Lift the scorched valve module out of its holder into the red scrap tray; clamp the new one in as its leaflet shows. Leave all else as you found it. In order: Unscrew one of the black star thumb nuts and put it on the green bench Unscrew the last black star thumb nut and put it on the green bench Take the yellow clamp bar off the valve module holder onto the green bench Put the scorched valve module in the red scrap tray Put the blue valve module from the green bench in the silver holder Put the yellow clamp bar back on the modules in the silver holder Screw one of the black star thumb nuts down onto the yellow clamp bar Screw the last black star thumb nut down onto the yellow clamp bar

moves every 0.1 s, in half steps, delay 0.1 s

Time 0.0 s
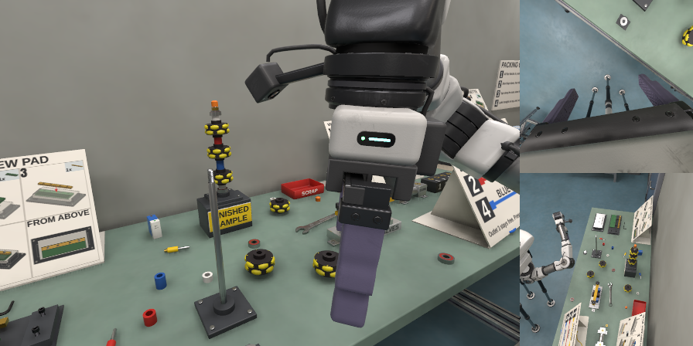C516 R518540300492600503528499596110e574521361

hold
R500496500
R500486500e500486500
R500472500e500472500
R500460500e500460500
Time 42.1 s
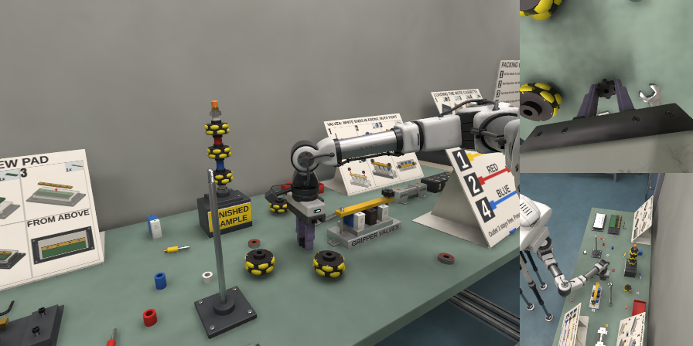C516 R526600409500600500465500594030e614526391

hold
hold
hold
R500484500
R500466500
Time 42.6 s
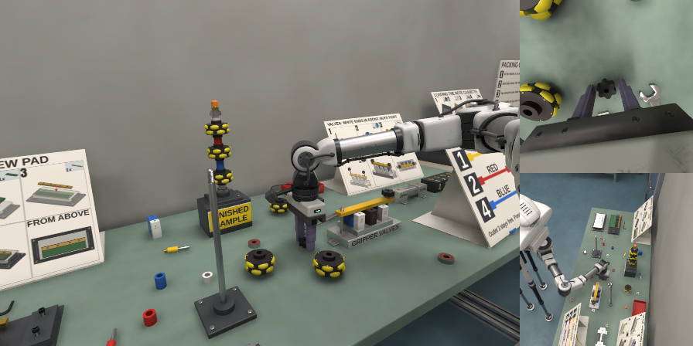C516 R526600409500600500465500594041e614526391

R500440500
R500420500e507468497
R504406500500504500500e508462494
R511402504500514500503e509452491
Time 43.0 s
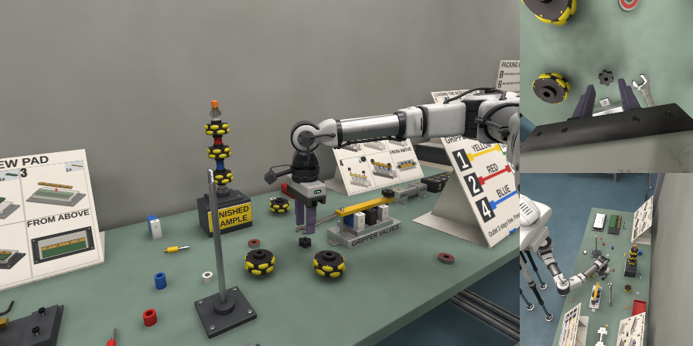C516 R526586409499600501465499594041e615521391

R529418510499542498500
R550440520498572501500
R565470524498590501500
R569488527500594500500
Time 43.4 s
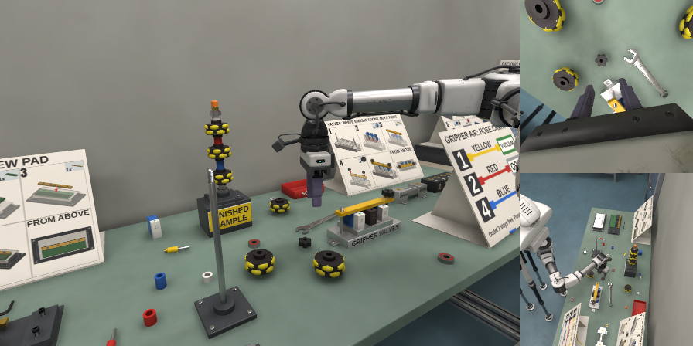C516 R534571412499600500502500600044e620512387

R569498527500596500500
R569500527500596500500
R569500529500596500500
R569500529500598500500
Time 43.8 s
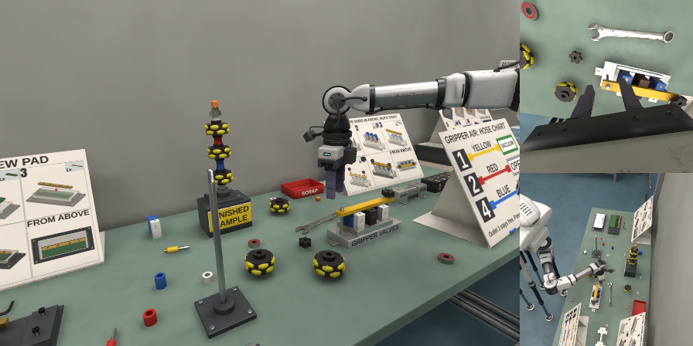C516 R549570417500600500566500575044e630508380

R569502527500598500500
R569500527500596500500e533492468
R569500527500596500500e530494470
R569500529500596500500
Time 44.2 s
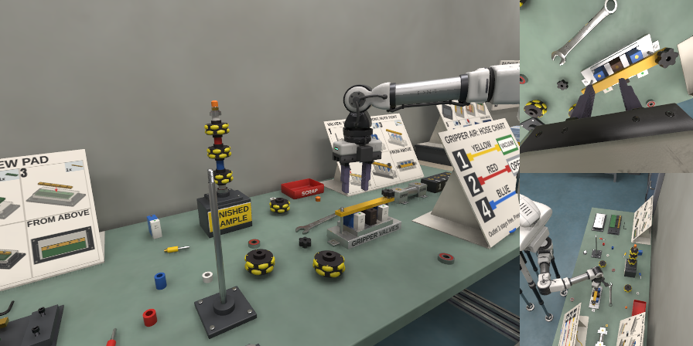C516 R563570423500600500599500513044e637506374

R569500529500596500500
R569500527500596500500
R568500525500596500500
R564500527500592500500
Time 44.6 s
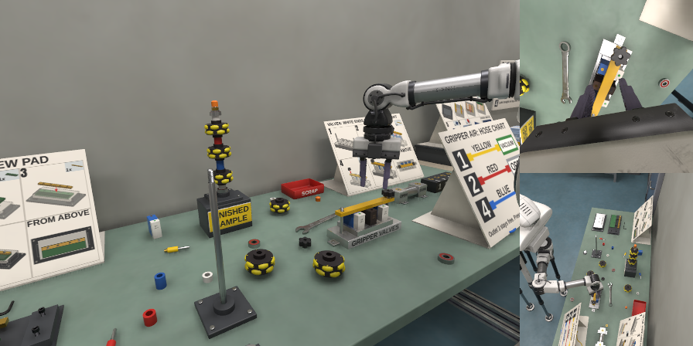C516 R578570429500600500584500446044e642503368

R551500522502572499500
R536498514502550499500
R521500506500528500500
R508500503500512500500
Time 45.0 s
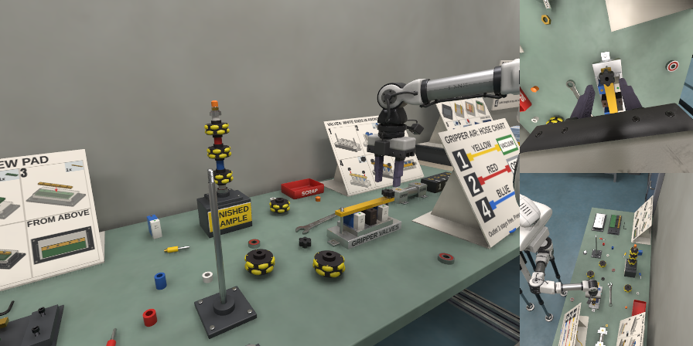C516 R588570433500600500549500413044e645501364

R501500502500504500500
hold
hold
hold
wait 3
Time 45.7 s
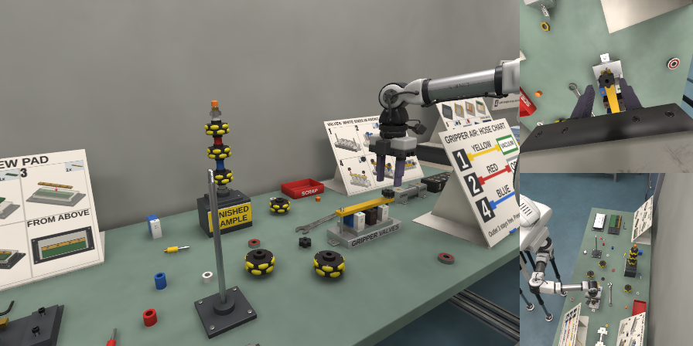C516 R588570433500600500546500411044e645501364

R500510500
R500520500500498500500
R500530500
R502534499500498500500
R502532499500498500500e505522502
